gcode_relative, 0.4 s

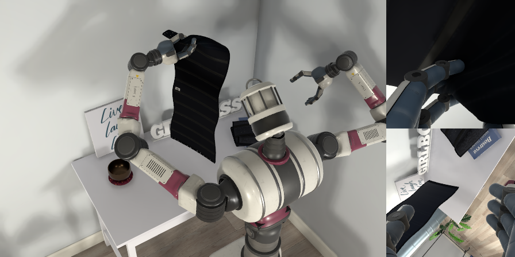R 378 -448 1233, 48 42 -76, -74 -26 -62, 98, tips 0 -59 146, 23 57 147, 0 57 147, -23 57 147. L 591 -20 1501, 1 -100 6, 42 6 90, 0, tips 0 6 143, 23 7 143, 0 -10 150, -23 12 141. Camera -673 724 2370, 64 -38 -67, -52 -85 -2

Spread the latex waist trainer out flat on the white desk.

T1 G91 G1 X0.0 Y0.0 Z0.0 A0.0 B0.0 C0.0 S98.9
